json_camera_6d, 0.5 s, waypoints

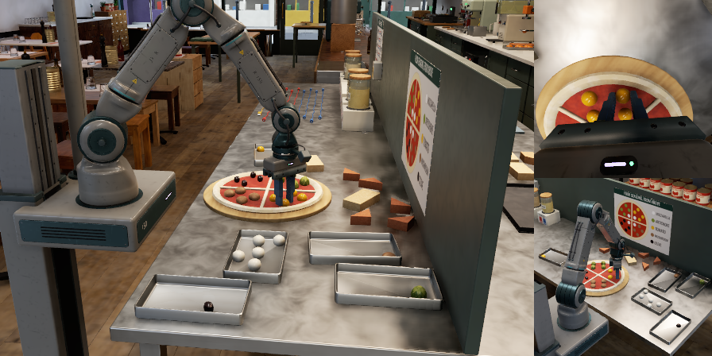R 47 57 1414, 0 94 34, -79 21 -57, 26. Base. Camera 564, 0 -94 -34
{"arm": {"position": [0.047, 0.057, 1.414], "rotation": [0.608, 0.270, -0.747, -0.794, 0.207, -0.572], "gripper": 0.026}, "base": [0.000, 0.000, 0.000]}

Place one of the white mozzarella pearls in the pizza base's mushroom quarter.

{"arm": {"position": [0.047, 0.053, 1.413], "rotation": [0.608, 0.270, -0.747, -0.794, 0.207, -0.572], "gripper": 0.041}, "base": [0.000, 0.000, 0.000]}
